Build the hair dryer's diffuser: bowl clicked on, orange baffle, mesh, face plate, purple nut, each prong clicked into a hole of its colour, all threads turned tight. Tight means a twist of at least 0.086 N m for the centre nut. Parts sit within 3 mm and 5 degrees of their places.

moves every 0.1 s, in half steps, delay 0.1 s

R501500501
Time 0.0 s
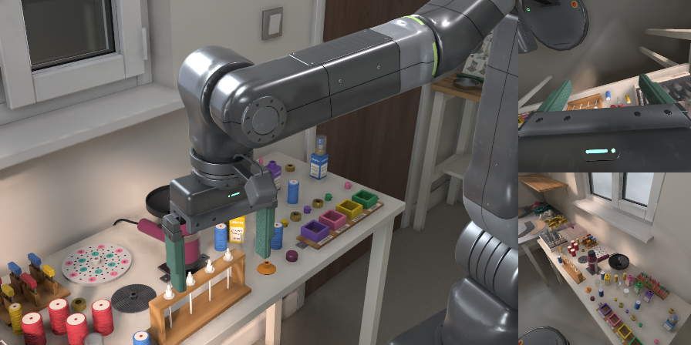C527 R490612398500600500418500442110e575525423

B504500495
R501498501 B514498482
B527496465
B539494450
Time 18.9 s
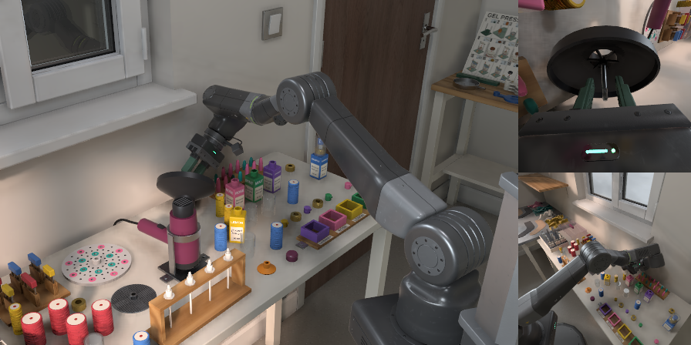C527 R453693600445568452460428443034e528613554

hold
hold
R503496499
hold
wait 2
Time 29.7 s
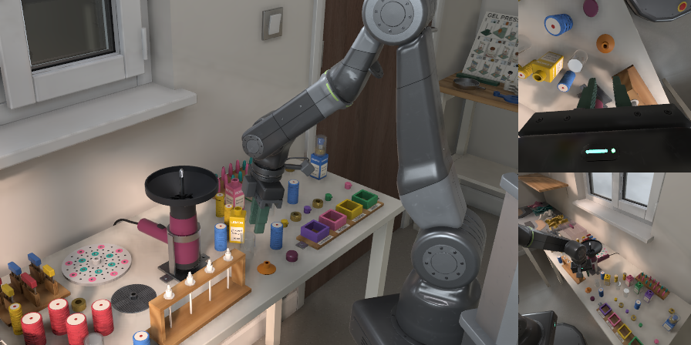C527 R502682528487599501533505406026e554551490

R527562507500474485500
R519548506500480489500
R512526503501490494500
hold
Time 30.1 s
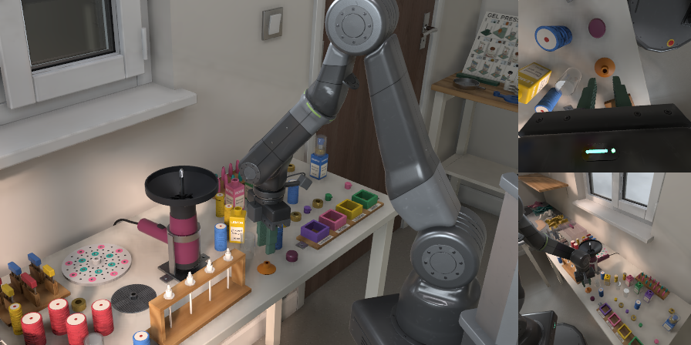C527 R508696530499600499551500414026e542558496

hold
hold
hold
R502522501
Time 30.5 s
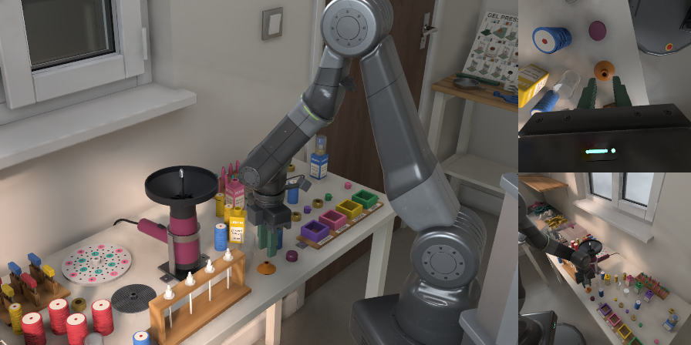C527 R508697530500600500552500415026e541558497

R504544502
R502548501
R502536501
R503518499
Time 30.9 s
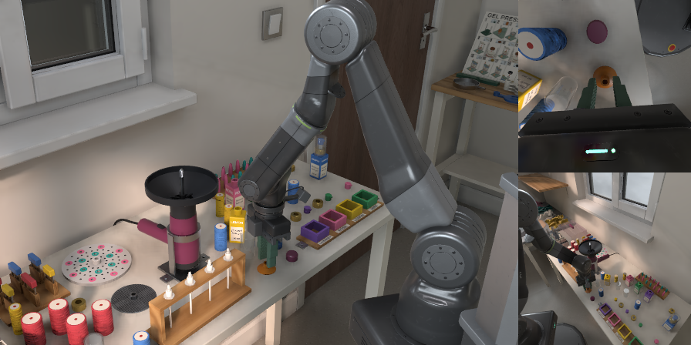C527 R508705530500600500552500415026e535562500

R503506499
hold
hold
R503498499500500500474
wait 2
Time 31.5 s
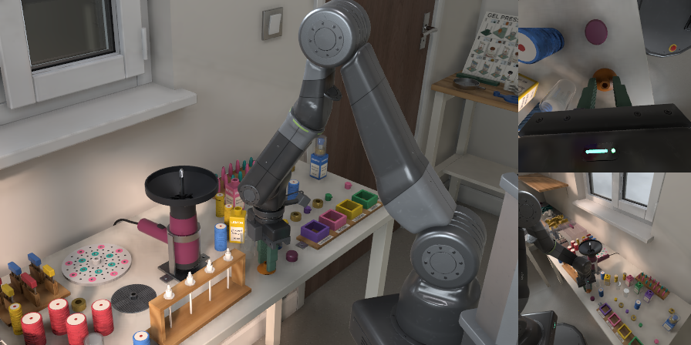C527 R508707530500600500552500415026e533564501

hold
R502498501
hold
R502494501
R503474499
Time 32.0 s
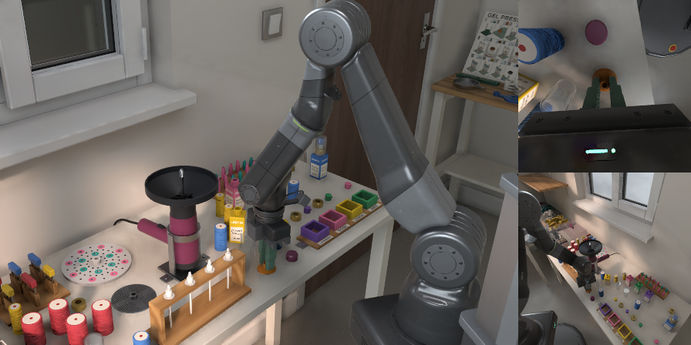C527 R508707530500600500552500415014e533564501

R501450498
R496430498
R487418499
R481410498
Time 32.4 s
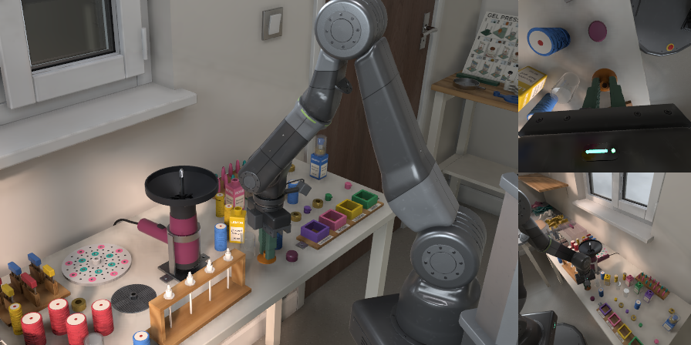C527 R508697530500600500552500415014e541558497

R479404498
R475400498
R468398497
R463400499
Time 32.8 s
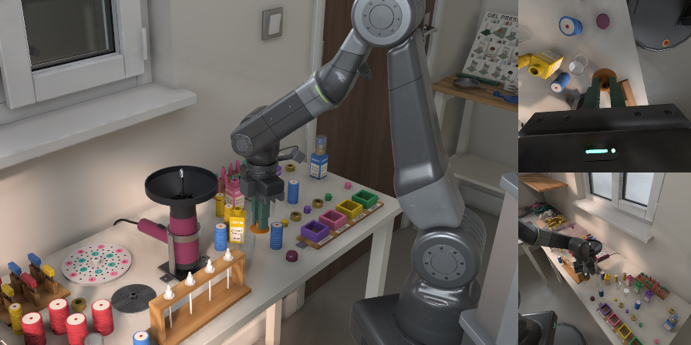C527 R503676530500600500552500415014e554552490

R459404500
R451410498
R442418499
R428430500
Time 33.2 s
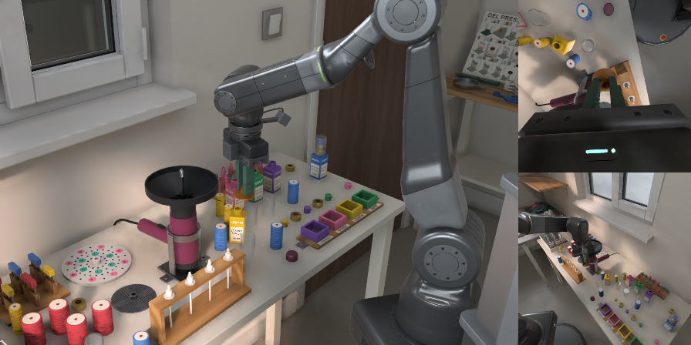C527 R493655529500600500552500415014e560549486

R418442499
R411456499
R413466500
R421478501
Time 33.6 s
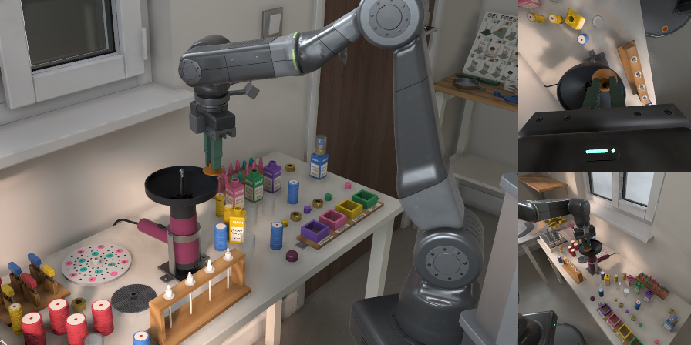C527 R476642529500600500552500415014e551552487

R436488501
R463502499
R489510500
R503508499
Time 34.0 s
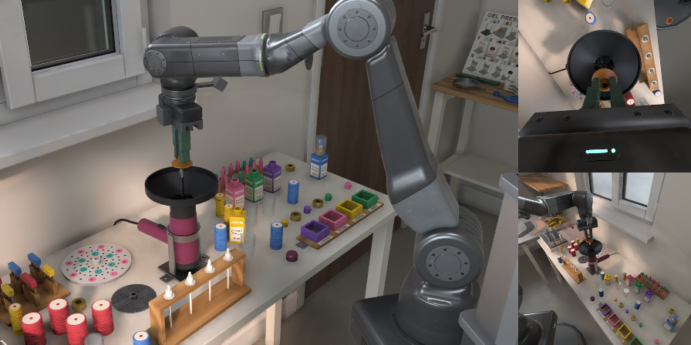C527 R462640529500600500552500415014e541556488

R504502500
hold
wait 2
R503502499
R503506499
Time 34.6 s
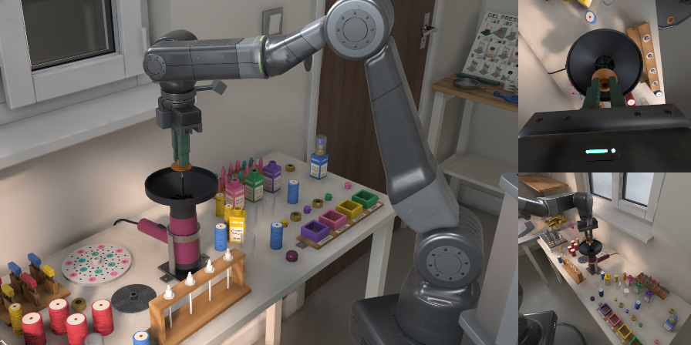C527 R462641529500600500552500415014e541557489

R502508501
R502508501
R503510499
R503510499
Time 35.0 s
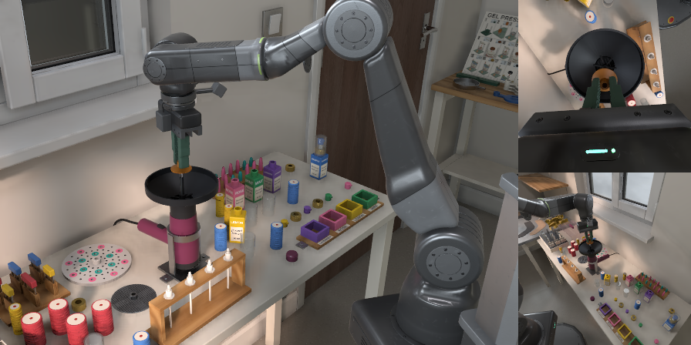C527 R462643530500600500552500415014e540557489

R503512499
R503510499
R503510499
R503510499
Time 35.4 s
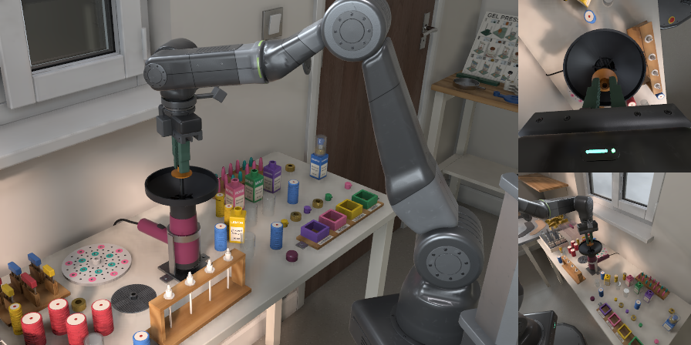C527 R462645529500600500552500415014e540557489

R502510501
R502510501
R503510499
R503510499
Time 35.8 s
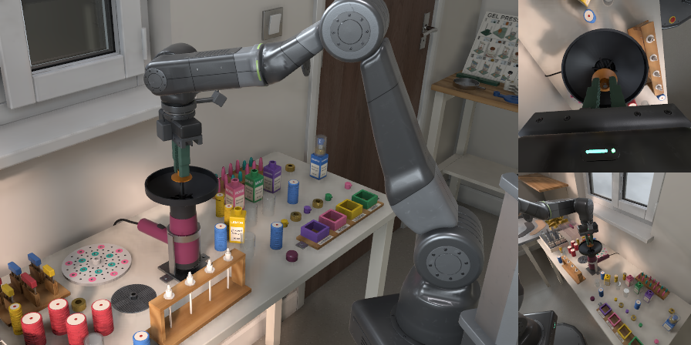C527 R462648529500600500552500415014e539558489

R503510499
R503510499
R502510501
R502510501
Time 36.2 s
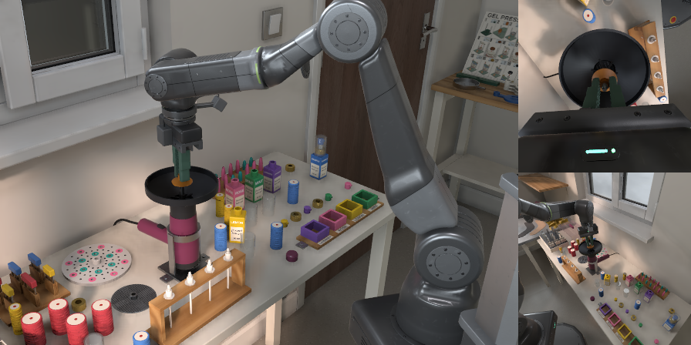C527 R462651529500600500552500415014e538558489

R503510499
R503508499
R503508499
R503510499
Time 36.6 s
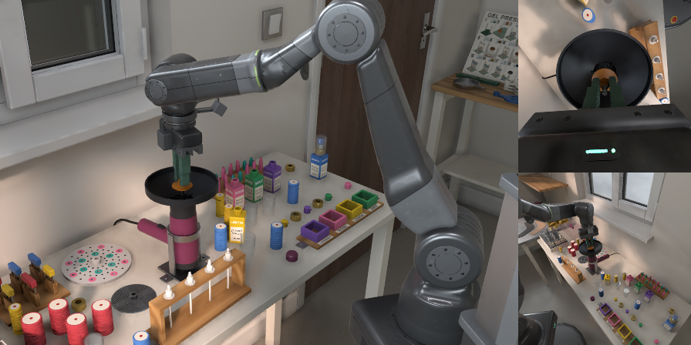C527 R462653529500600500552500415014e538559490

R502510501
R502510501
R503510499
R503510499
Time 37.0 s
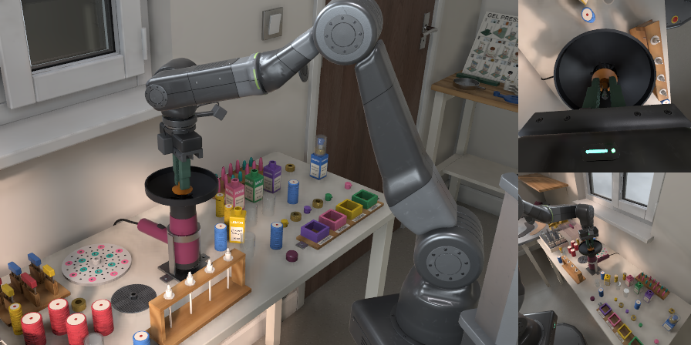C527 R462655529500600500552500415014e537559490

R503510499
R502508501
hold
R503500499
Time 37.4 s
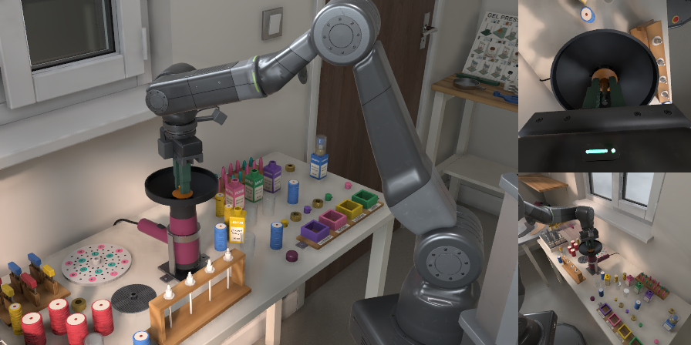C527 R462658529500600500552500415014e536560490

hold
hold
R503500499500500500511
hold
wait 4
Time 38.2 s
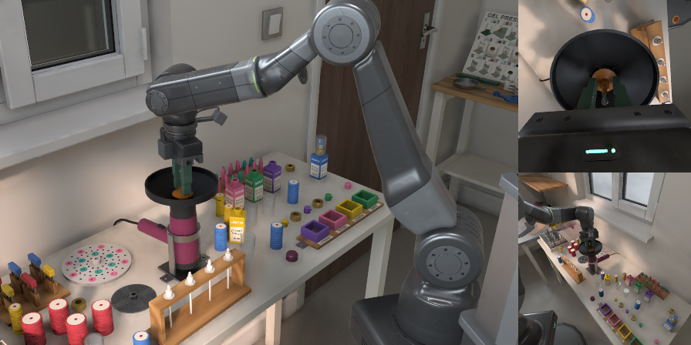C527 R462658529500600500552500415025e536560490

R502492501
R500476500
R491466490500502500500
R470462470500504500500
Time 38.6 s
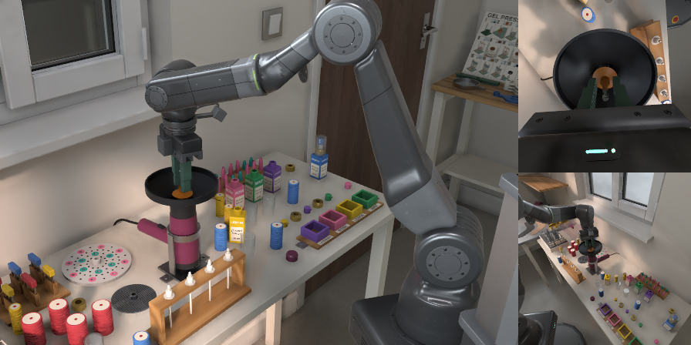C527 R461655529500600500552500415025e537559490

R449468452500508500500
R437476438500512500500
R436490436500516500500
R440508437500520500500
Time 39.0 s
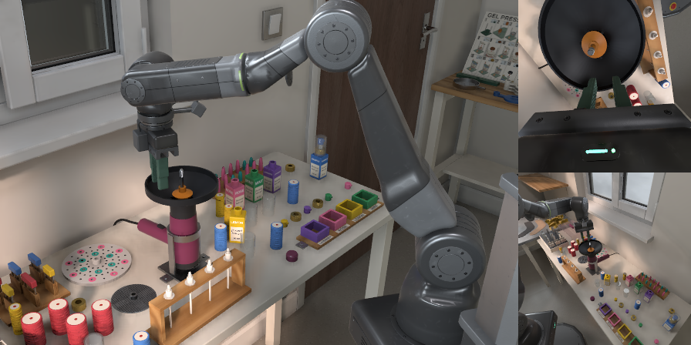C527 R450649518500600500546500411025e533561486

R448530443500522500500
R462552451499524502500
R473572460499526502500
R482586466500526500500
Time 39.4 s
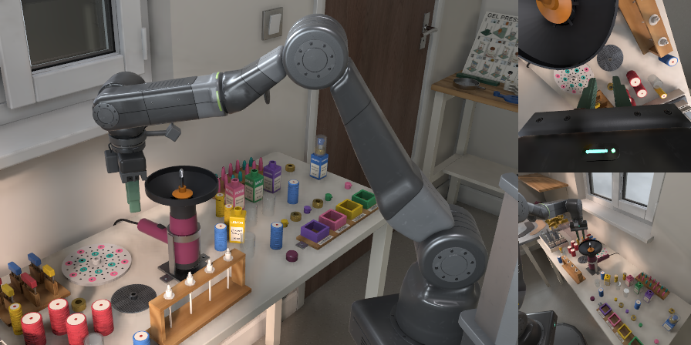C527 R439657507500600500530500404025e524566482

R490596474500524500500
R495600481501522503500
R498598488499520502500
R501594494500518500500
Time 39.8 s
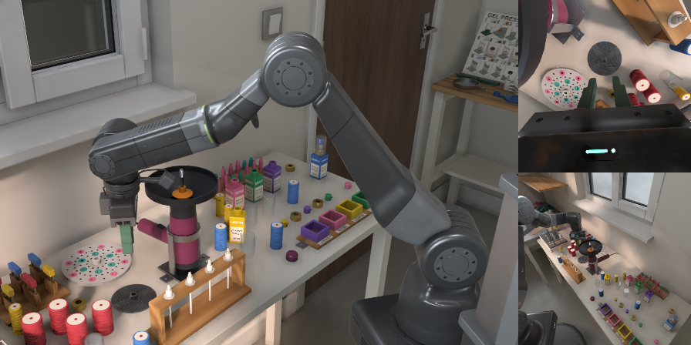C527 R437679501500600500512500401025e515573479

R502586501500514500500
R505572504499508502500
R506548507499504502500
R505520504
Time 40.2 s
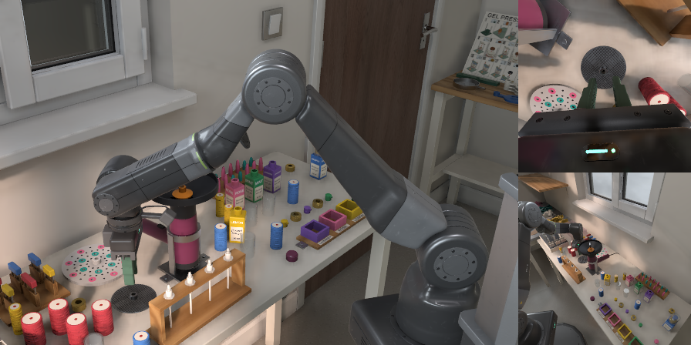C527 R437696502500600500503500400025e508581480

hold
hold
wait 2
R502522501
R502544501
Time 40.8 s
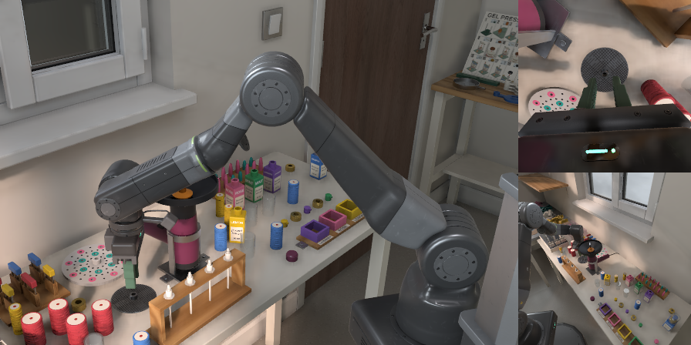C527 R437698502500600500503500400025e507582480

R502548501
R503536499
R503518499
R503506499
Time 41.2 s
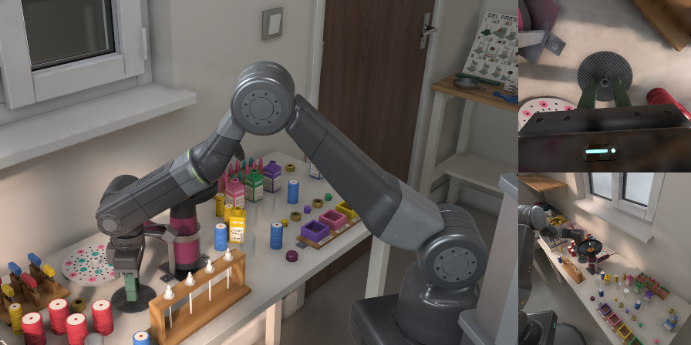C527 R437707502500600500503500400025e503586481

hold
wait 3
R500498500500500500475
hold
R502498501
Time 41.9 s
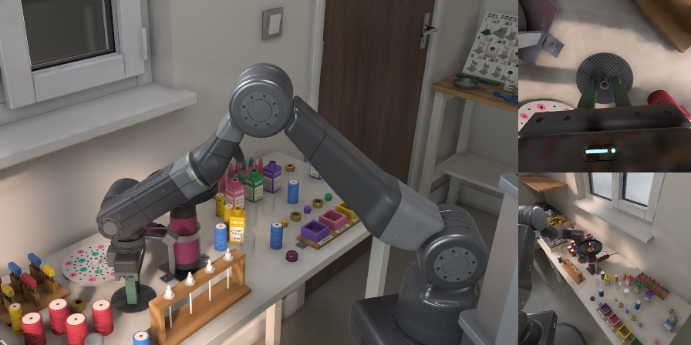C527 R437708502500600500503500400025e503587481

hold
hold
hold
R503484499
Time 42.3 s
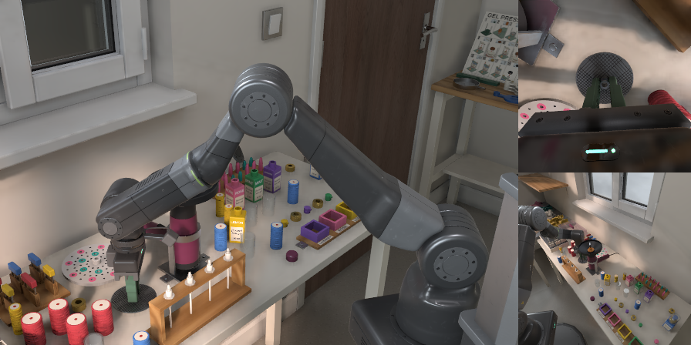C527 R437708502500600500503500400015e503587481

R503460499
R501436498
R497420492
R497410488500498500500
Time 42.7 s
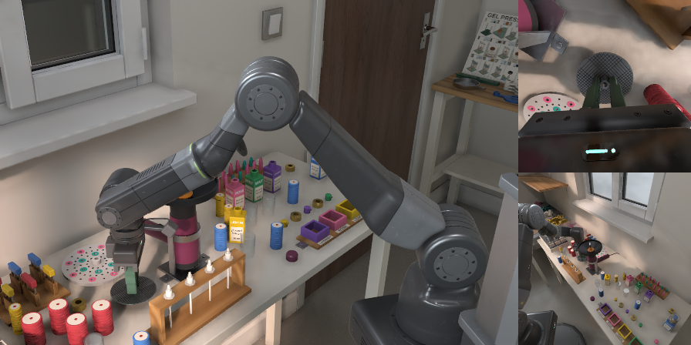C527 R437700502500600500503500400015e506583480

R497402486500496500500
R498396488500496500500
R500392489500496500500
R504394495500496500500
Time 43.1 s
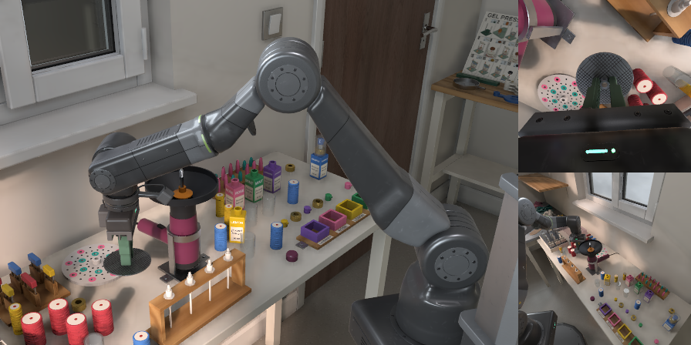C527 R436680499500600500505500400015e514574478

R511396505501496498500
R523402518501494498500
R533410534500494500500
R546424550500494500500
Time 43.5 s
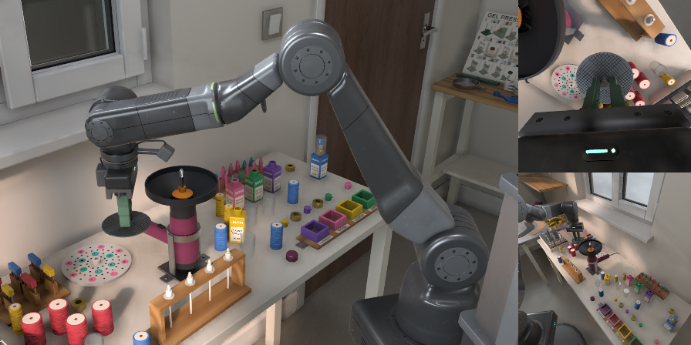C527 R438657500500600500509500400015e523567478

R557440566500496500500
R565454578500496500500
R569466584500496500500
R566478580500496500500
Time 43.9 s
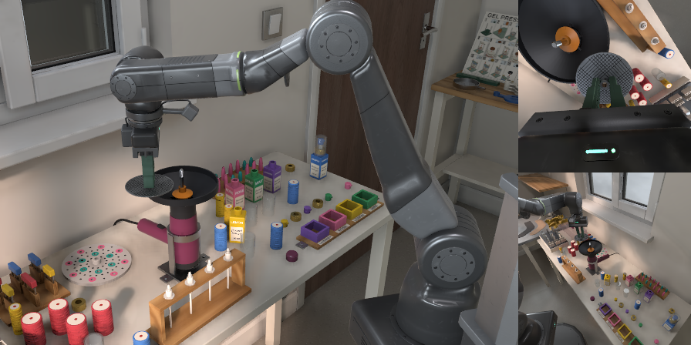C527 R450643514500600500512500401015e534560483

R559488571501496498500
R541498550
R518510523
R505512504
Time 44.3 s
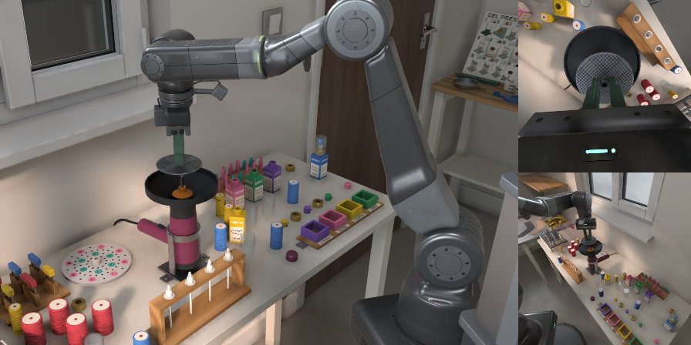C527 R461641529500600500515500401015e541557488

hold
hold
hold
R503500499
R501502498
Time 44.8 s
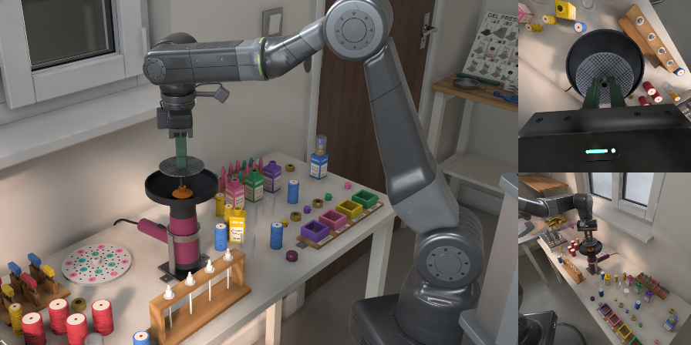C527 R462642529500600500515500401015e541557489

R501506498
R500508500
R502510501
R503510499
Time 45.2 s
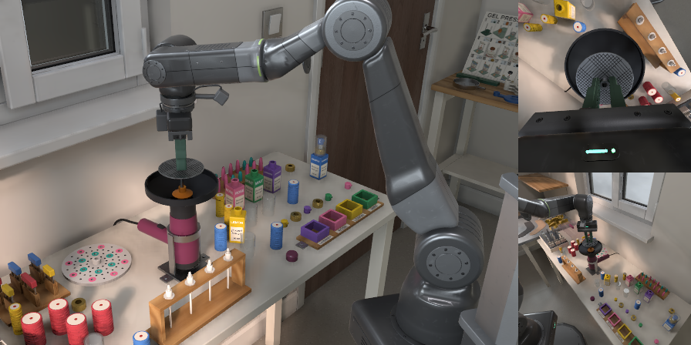C527 R461644529500600500515500401015e540557489

R503510499
R503510499
R502510501
R502510501
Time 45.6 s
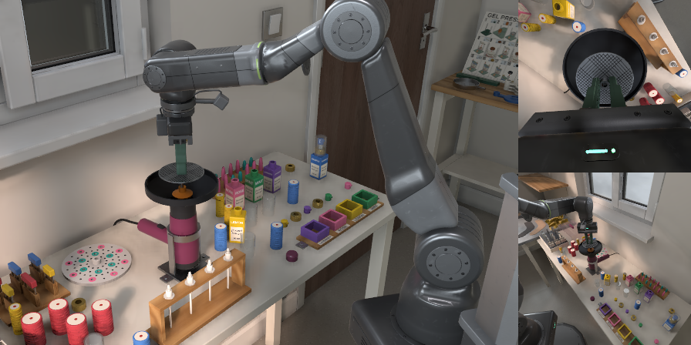C527 R462646529500600500515500401015e539557489

R503510499
R503510499
R503510499
R503510499
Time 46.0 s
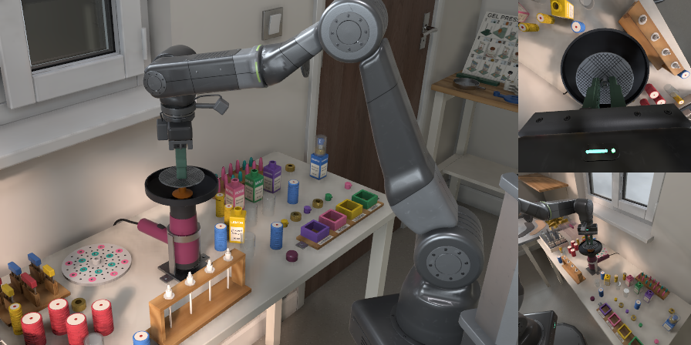C527 R462649529500600500515500401015e539558489

R503508499
R502508501
R502510501
R503510499
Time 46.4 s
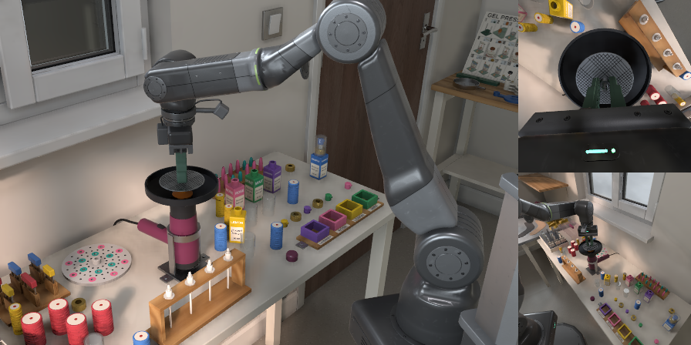C527 R462651529501600500515500401015e538558489

R503510499
R503510499
R503510499
hold
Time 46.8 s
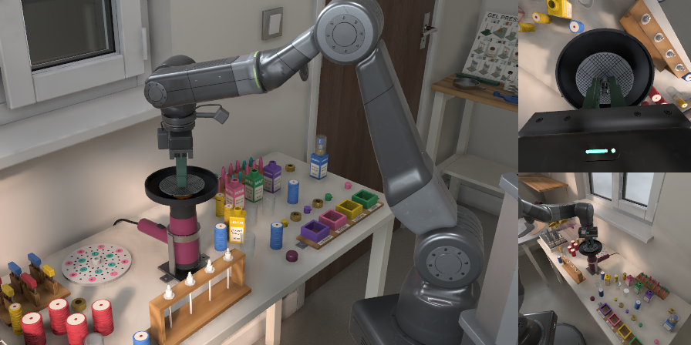C527 R462654529500600500515500401015e537559490

hold
R502500501499500502516
hold
R502500501500500500500
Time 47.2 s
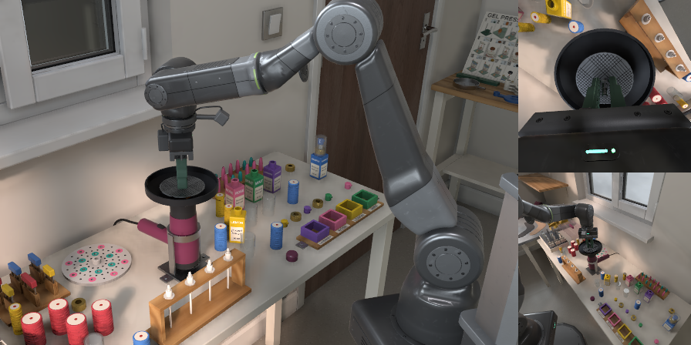C527 R462654529500600500515500401015e537559490

hold
hold
hold
hold
R501486498
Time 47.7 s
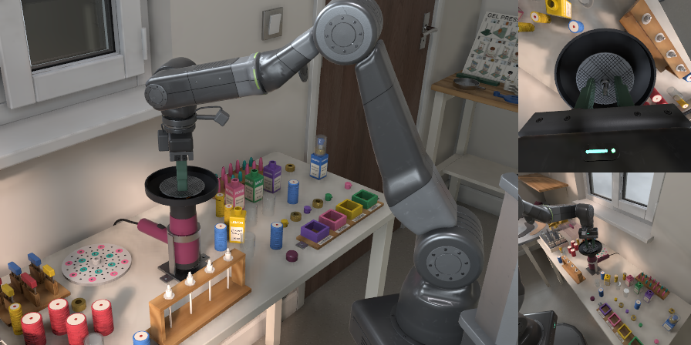C527 R462655529500600500515500401031e537559490

R498472499
R475468502501508503500
R443476506501518503500
R415490509503528503500
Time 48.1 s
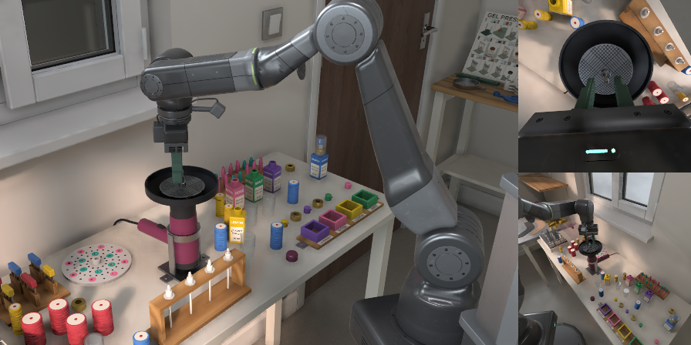C527 R457649530499600501511501401031e537559490

R402502510502534505500
R405520507501536507500
R413538506503538508500
R425556503503538508500
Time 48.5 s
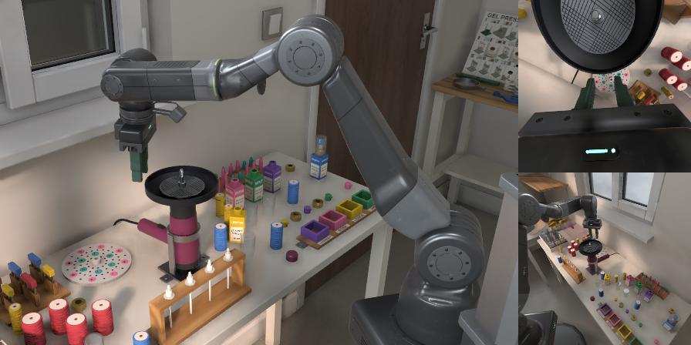C527 R437652532496600502485502401031e522569492

R436568501503538508500
R446576499503538508500
R453582497503538508500
R458586497503536508500
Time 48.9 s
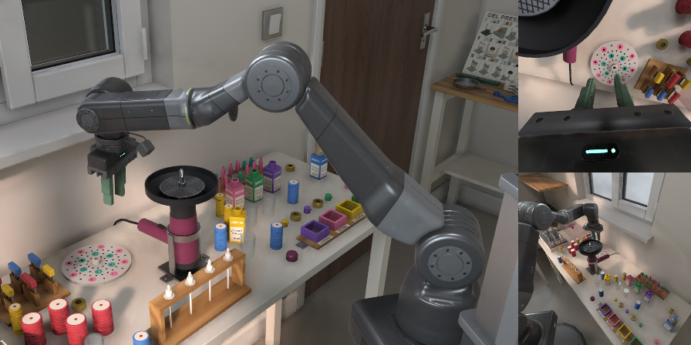C527 R423668532493600506457503410031e510581493

R461586499503536508500
R466582498503538508500
R470576498503538508500
R475566498501532507500
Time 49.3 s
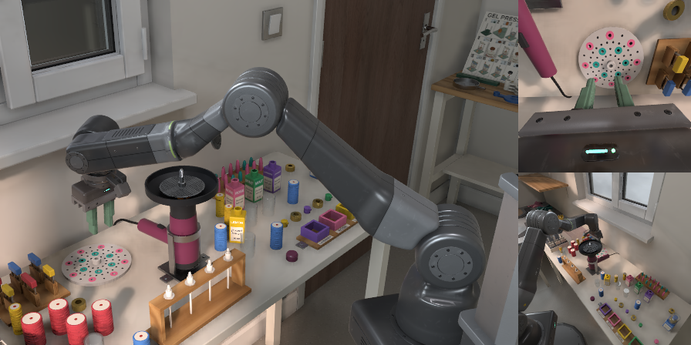C527 R414686532490599511433502426031e501592493

R479554498502526505500
R489530500501518503500
R498510499
hold
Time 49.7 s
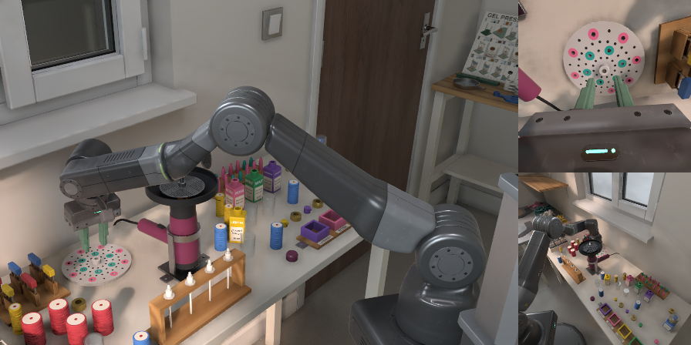C527 R410696532490599514421500438031e495601492

hold
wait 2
R501496498
hold
hold
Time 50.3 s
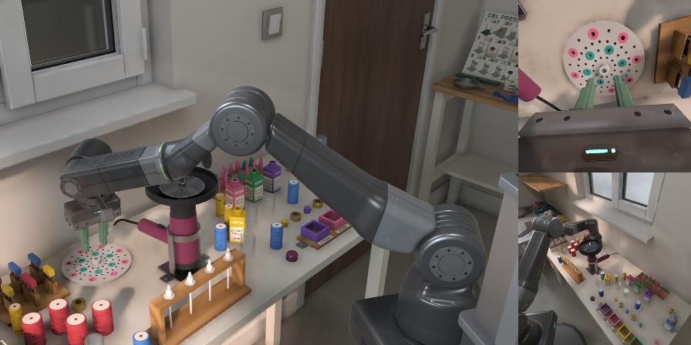C527 R410696532490599513422500438031e495601492

hold
R503520499
R504542500
R504548500
R503536499
